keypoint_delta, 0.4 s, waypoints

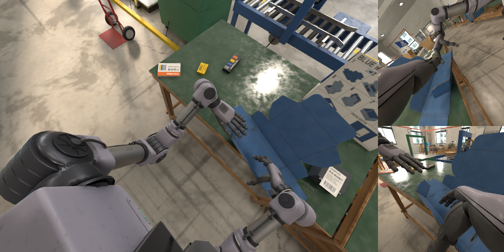R 295 696 62, -52 82 26, 46 1 89, 96, tips 15 -25 117, 25 97 126, 5 100 125, -16 101 122, -38 96 106. L 170 668 262, 22 97 -12, -74 25 63, 30, tips 55 -104 74, 30 -144 97, 5 -153 102, -20 -145 97, -44 -119 89. Base. Camera 1597, 0 93 36, 100 0 0

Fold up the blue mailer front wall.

R479496438524517591575462548t500499499i499491500m500490501r501488500l501494503 L500501500500499499500499499t501500500i500500500m500500500r500500500l499497497 B500500500
